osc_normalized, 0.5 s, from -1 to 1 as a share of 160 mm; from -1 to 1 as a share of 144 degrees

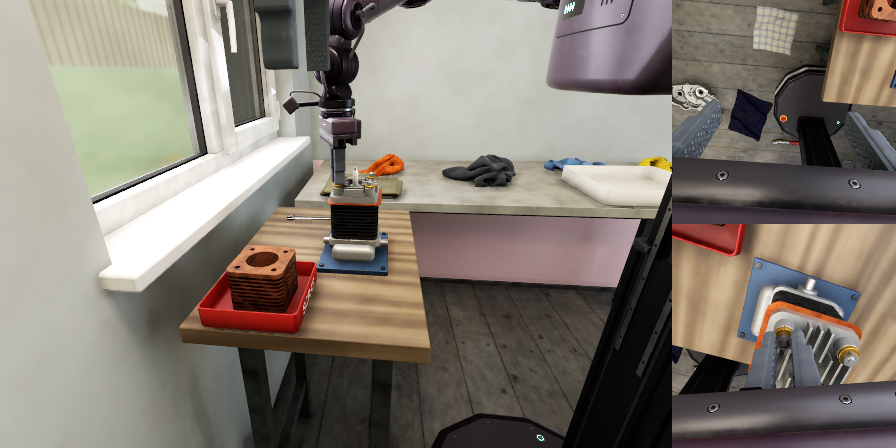R 464 -165 192, 0 0 -100, 39 -92 0, 12. L 434 227 399, 0 0 -100, 0 -100 0, 110. Base. Camera 369 512 383, 14 -91 -40, -99 -14 -2

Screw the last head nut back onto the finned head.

[-0.005, -0.002, -0.001, 0.001, 0.001, -0.434, 1.00, 0.000, 0.000, 0.000, 0.000, 0.000, 0.000, -1.00, 0.000, 0.000, 0.000]
